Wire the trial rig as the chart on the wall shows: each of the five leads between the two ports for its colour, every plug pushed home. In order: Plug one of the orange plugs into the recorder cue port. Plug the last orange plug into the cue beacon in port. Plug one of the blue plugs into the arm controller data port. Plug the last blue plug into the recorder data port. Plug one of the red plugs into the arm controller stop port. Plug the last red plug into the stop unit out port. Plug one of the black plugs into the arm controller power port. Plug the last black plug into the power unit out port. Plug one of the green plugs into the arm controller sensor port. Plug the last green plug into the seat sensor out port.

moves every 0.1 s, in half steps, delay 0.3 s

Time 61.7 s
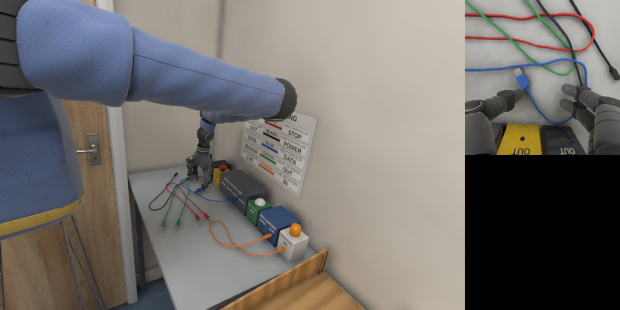C522 R470645514491599510440486579062t500457669i515541671m485541671e529522418

R500474500t500500496i500494490m500494490
R497482500t500502494i500499496m500499496
R496490499t500498500i500502500m500503500
R497494500t500495501i500502497m500502497
Rt500498497i500499496m500499496
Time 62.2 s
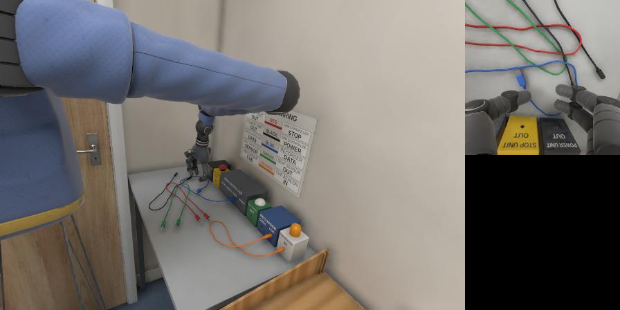C522 R470638514491599510440486579044t500466663i515532663m485532663e530518418

Rt500501496i500499496m500499496
Rt500503496i500497498m500497498
Rt500499500i500498499m500498499
Rt500505499i500494498m500493498
R496498499500498500500t500501500i500496500m500496500
R492500494501482498500t500504499
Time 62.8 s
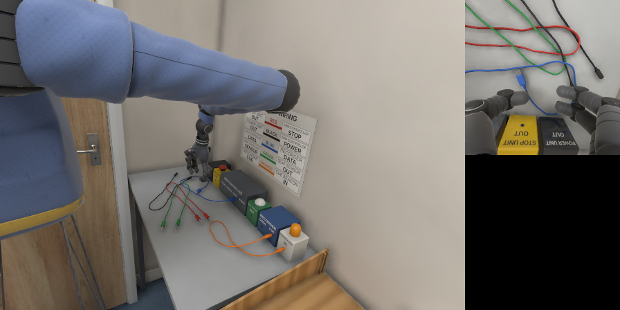C522 R470637514491599510440486579043t500466659i515531660m485531660e530518418

R489502488500460497500t500504499i500499500m500499500
R486502486499438494500t500509497i500495498m500495498e490476515
R489502486501424493500t500504500i500496500m500496500e487462523
R490502487502416494500t500503501i500497501m500497501e485460524
R493502489502416494500t500500501i500499500m500499500e485462521
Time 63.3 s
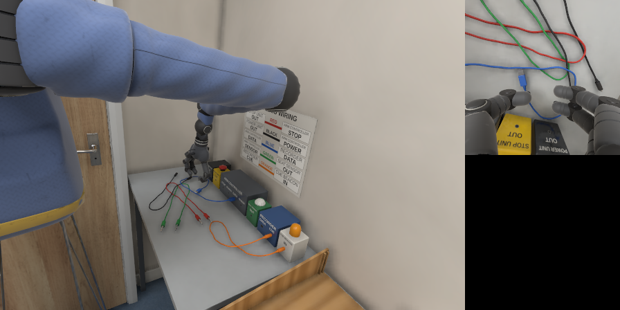C522 R468638511490599507415488552029t500474657i515525659m485525659e529515419

R496502492505416494500t500500501i500499501m500499501e486460517
R496502492505416494500t500502499i500497500m500497500
R498500493503416493500t500507497i500494498m500493498
R498504493503414493500t500501500i500500501m500500501
R499500494504414495500i500502501m500502501e478462521
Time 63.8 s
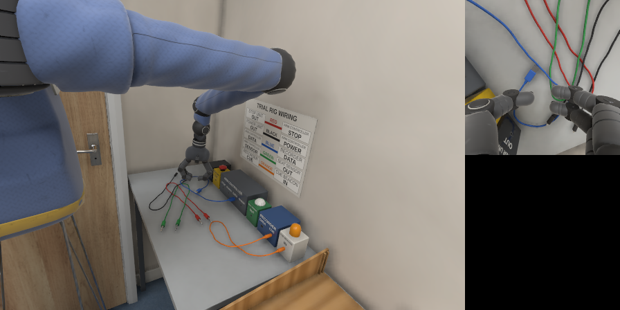C522 R467639509492600504402493481025t500475658i515523660m485523660e526503425

R499500494502416494500
R501500496502416494500t500498501
R501500496501414496500e473460524
R501502493501414496500
R501502496501416496500e467460525
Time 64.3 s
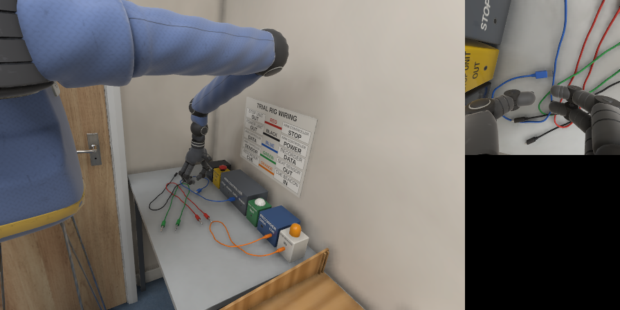C522 R468640507496600501454499411024t500476659i515523660m485522660e520491431

R502504494501416496500
R504500495501416496500
R507500495500416497500e463464524
R505502497500416497500e460462524
R510502498500418497500e471474517
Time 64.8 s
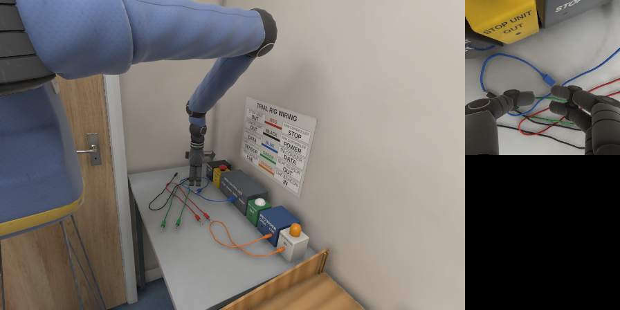C522 R469641506500600500534500406025t500476659i515523660m485523660e511480437

R514502499500420500500e499502502
R517502501500434500500e523524488
R517502501502454501500e532534482
R510500500502474501500e523528488
R500498500500490500500e508516496
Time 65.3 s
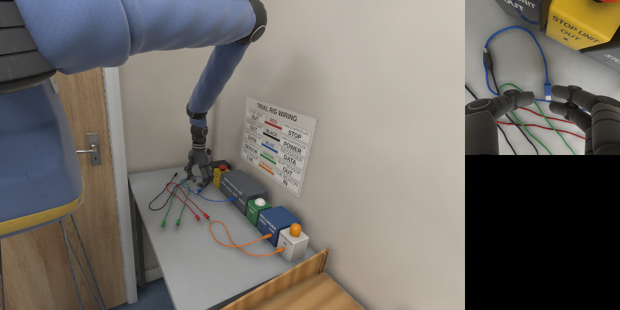C522 R473642506501600500587499451025t500476659i515523660m485523660e507475439

hold
hold
R503520500500504500500t500502500i500498500m500498500e514540496
R507540498500508500500t500503499i500498499m500498499e527572489
R505540497t500502500i500498500m500498500e531578484
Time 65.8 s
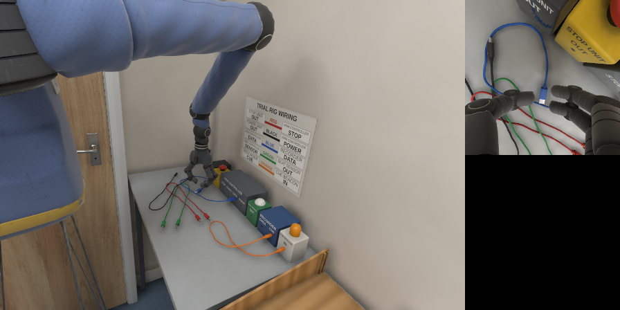C522 R474642506500600500591500458025t500476659i515523660m485523660e510478437

R501528498t500503499i500498499m500498499e520564488
R497514500t500499500i500500501m500500501e511536493
R494502501t500499500m500500501
Rm500501500
hold
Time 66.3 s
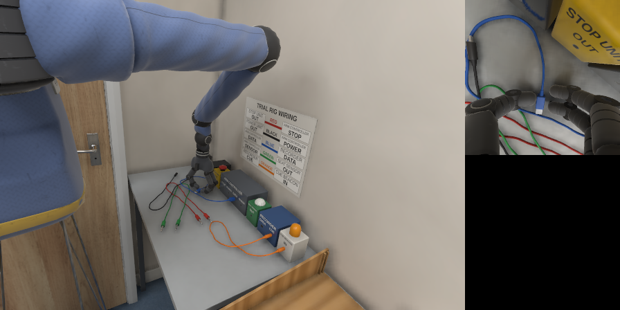C522 R475651505500600500589500455019t500479658i515521660m485520660e516493434

Ri500499499
R499502502e505518497
R497506500e511528493
R498506499e512530492
R497506500e507526495
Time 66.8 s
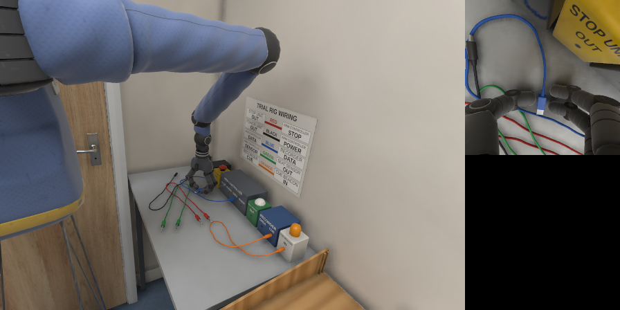C522 R475652505500600500589500455021t500477658i515521660m485521660e517494434

R497498500t500501501i500500501m500500501e496498505
R497496500
hold
hold
Rm500499500
